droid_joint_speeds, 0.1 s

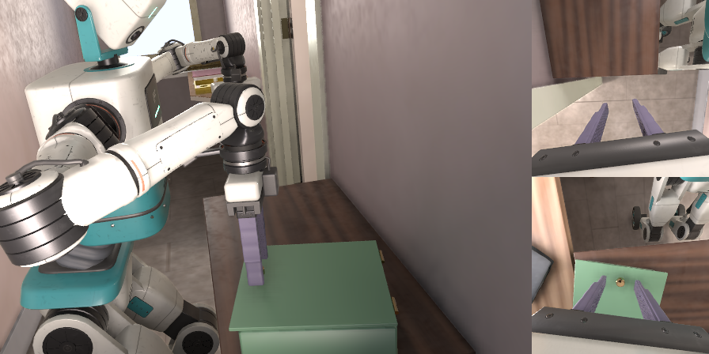R joints 119 90 -107 130 -82 99 -127, 307 -370 118, 0 0 -100, 19 98 0, 65. L joints 103 72 -88 130 -78 98 -22, 333 283 130, 0 -1 -100, -99 -15 0, 56. Torso joints 254. Base. Camera 278 -1059 532, 8 93 -36, 99 -12 -10

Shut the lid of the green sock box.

[0.20, -0.13, 0.35, -0.16, 0.39, 0.39, 0.06, 0.41, 0.00, 0.00, 0.00, 0.00, 0.00, 0.00, 0.00, 0.56, 0.000, 0.000, 0.000, 0.00]
